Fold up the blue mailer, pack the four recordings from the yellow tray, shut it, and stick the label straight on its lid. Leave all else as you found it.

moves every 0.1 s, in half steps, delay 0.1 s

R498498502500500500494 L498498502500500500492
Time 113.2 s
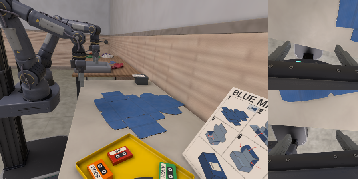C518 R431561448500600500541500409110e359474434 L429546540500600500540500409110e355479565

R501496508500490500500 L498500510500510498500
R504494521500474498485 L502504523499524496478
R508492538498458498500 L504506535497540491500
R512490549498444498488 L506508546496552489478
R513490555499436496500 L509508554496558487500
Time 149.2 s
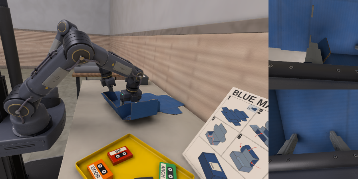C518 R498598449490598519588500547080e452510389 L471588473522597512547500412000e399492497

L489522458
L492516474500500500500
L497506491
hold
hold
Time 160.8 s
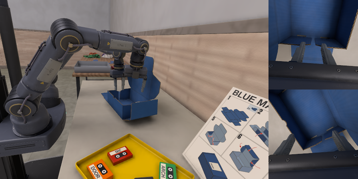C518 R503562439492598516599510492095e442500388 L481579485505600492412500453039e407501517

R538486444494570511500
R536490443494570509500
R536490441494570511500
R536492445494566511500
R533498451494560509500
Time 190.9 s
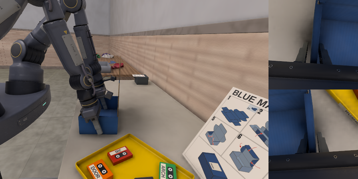C518 R470596391530595502507500400026e425467381 L465596449530595502507500400026e429464443

hold
hold
R494486497 L494488499
R487462496500500498500 L486464498500500498500
R476434496 L478434496
R468410497 L468410495
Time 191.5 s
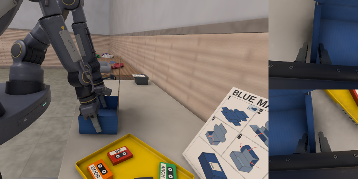C518 R467589390530595503507500400026e420461377 L463589449531595502507500400026e422458445

R470410495 L470410499500504500500
R477426490500504500500 L477420504502512500500
R489454470502514502509 L487442516502528502507
R503478438503528505500 L497460528503548505500e445498594
R518492410505542507521 L503466539504562503512e452508593
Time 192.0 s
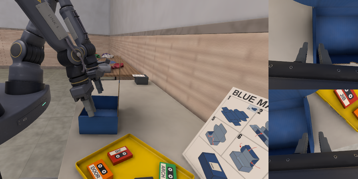C518 R463572384529596501497502400034e410449363 L458571452529596497487501401026e400448464

R529502393507552509500 L506468538504568503500e460514580
R540508385508558512511 L503468541503572505518e464514567
R555516392508560512500 L503470541503572505500
R572520403508560510512 L503470541504572503505
R586518411508560510500 L503470543504574503500
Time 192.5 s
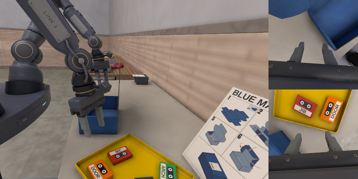C518 R474575358520598496452506413065e419451351 L460563462521597485435502424049e393451478

R596514415508562512508 L502468547503576505509
R599512418508564512500 L502470547503574505500
R601514418508566510500 L502470545504570503500
R599514422508564510500 L500476535504558503500
R594514427508558510500 L500482524504542503500
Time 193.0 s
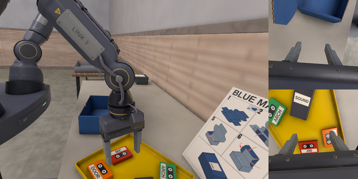C518 R502580334505600496409503460078e441469341 L461555475504598479401500483058e392455486

R582514437507550507500 L498492512502522502500
R556508457505536505500 L498498502
R528502478
R507498495500504498500
hold
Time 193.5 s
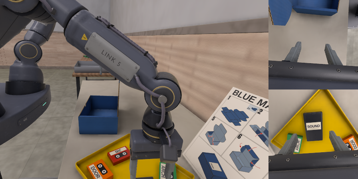C518 R515582324499600500401499486078e449481337 L461554477501598479400499493058e393456486

hold
hold
hold
R498500498
L496498499
hold
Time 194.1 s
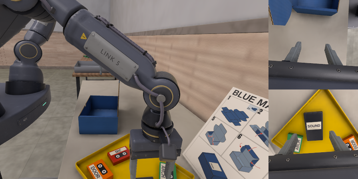C518 R515582324500600500401500486078e449481337 L461554477501598479400499493058e393456486

hold
hold
R498514498
R496532497500502500500
R494546497
R494552497500502500497
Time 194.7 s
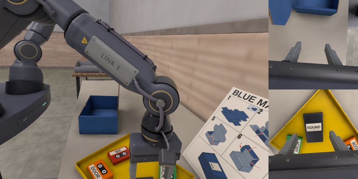C518 R515586324500600500401500487078e451484336 L461554477501598479400499493058e393455486

R496548497500500500497
R498540498
R498524500
R498512500
R498504500
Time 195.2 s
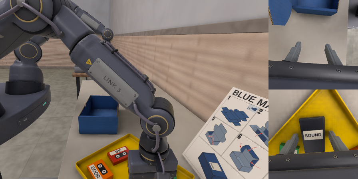C518 R514597324500600500401500487075e454490336 L461554477501598479400499493058e393455486

hold
hold
R498498500500500500477
hold
hold
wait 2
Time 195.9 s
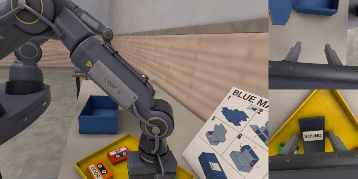C518 R514597324500600500401500487059e454490336 L461554477501598479400499493058e393455486

hold
hold
hold
R498474500
R498452502
R491446507500496500500
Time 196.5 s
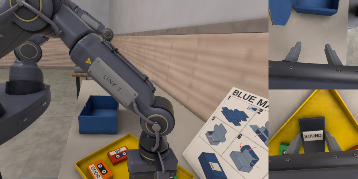C518 R514593324500600500401500487056e452487336 L461554477501598479400499493058e393455486

R479456517500486500500 L498498500
R453464539500468500500
R427470560500452500500
R407474571500444500500
R398476576500440500500
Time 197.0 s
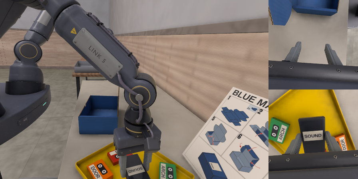C518 R503584334500600500408500461056e445475339 L461554477501598479400499493058e393455486

R394478575500442502500
R391478577502444502500
R393478577502448502500
R397478582500448500500
R414478585500454500500
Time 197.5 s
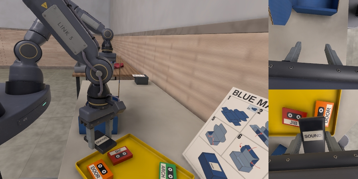C518 R475579355500600500440500420056e430458343 L461554477501598479400499493058e393456486

R429474591500458502500
R454472602500462502500
R477472612500464500500
R495476621502466500500
R507478627502466500500
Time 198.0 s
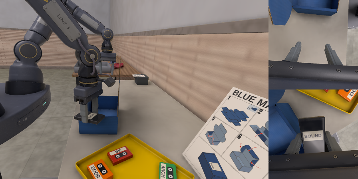C518 R463572381500600499473499404056e421453353 L461554477501598479400499493058e393456486

R512484632500468500500
R510492632500472500500e521536565
R504502629502476500500e521542567
R499508624502478498500e516544572
R493510610502482498500
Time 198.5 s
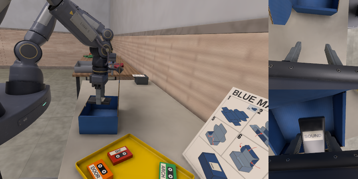C518 R465571420500600499501499400056e425463373 L461554477501598479400499493058e393456486

R494508582502486500500
R497504542
R498500514
R498498500500500498500
hold
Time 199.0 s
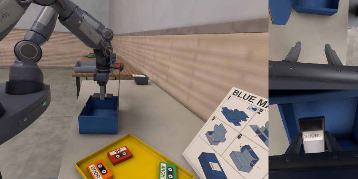C518 R465572431500600500507500400056e426467380 L461554477501598479400499493058e393456486

hold
R499498496
hold
R498510498
R498530498
R498552498
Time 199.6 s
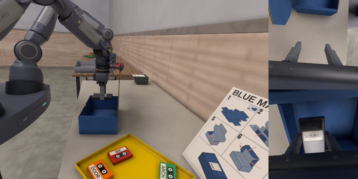C518 R464574431500600500507500400056e427469381 L461554477501598479400499493058e393456486

R500570498
R498578498
R498580498
R498566498
R500544498
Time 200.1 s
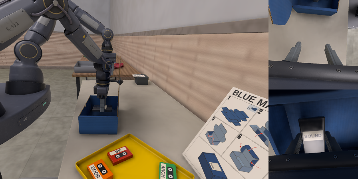C518 R465593431500600500507500400056e432479388 L461554477501598479400499493058e393456486

R500522498
R498506498
hold
hold
R498500498500500500513
hold
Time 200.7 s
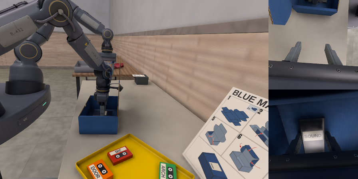C518 R465598431500600500507500400056e433481388 L461554477501598479400499493058e393456486

hold
hold
hold
hold
R498484500
R498458500
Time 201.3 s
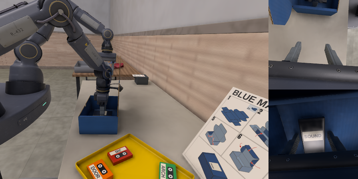C518 R465598431500600500507500400069e433481388 L461554477501598479400499493058e393456486

R498428500
R498406498
R497404493500498500500
R498414487
R500432467500494500500
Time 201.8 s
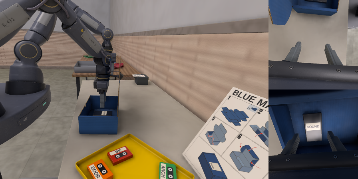C518 R465577430500600500508500400069e427468381 L461554477501598479400499493058e393456486

R498448441500488500500
R501458413500480500500
R506460392500476500500
R515464379500472500500
R521470376500470502500
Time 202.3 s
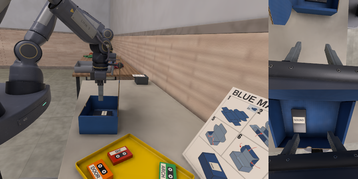C518 R466564410501600500524500403069e424457360 L461554477501598479400499493058e393456486

R533478378498468502500
R545484378498468500500
R557490384500466500500
R566496390500464500500
R577502396500464500505
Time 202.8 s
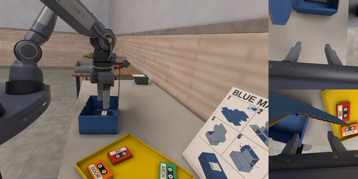C518 R475560382500600500548500413069e425455343 L461554477501598479400499493058e393456486

R583506405498462500500
R592512412498460500500
R597520421500460498500
R601530430500458498500
R602542440500456498500
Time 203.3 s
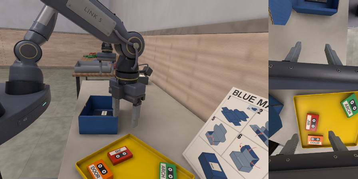C518 R501564355500600500578501438074e439468330 L461554477501598479400500493058e393456486

R602554451500454500500
R602564459500454500500
R593562469500458498500
R577554475498464498500
R551536484498474498500
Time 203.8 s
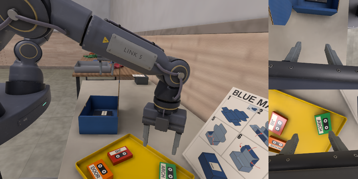C518 R525577343499600500595501470074e453491329 L461554477501598479400500493058e393455486

R521516494
hold
R498496502500500498500
hold
R498508502
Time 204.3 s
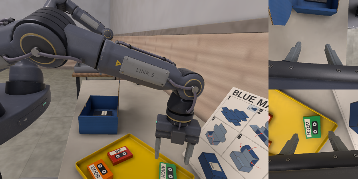C518 R532582341500600500598500481074e457501331 L461554477501598479400499493058e393455486

R498524502
R498538502
R498548502500502500500
R496552501
R496544499
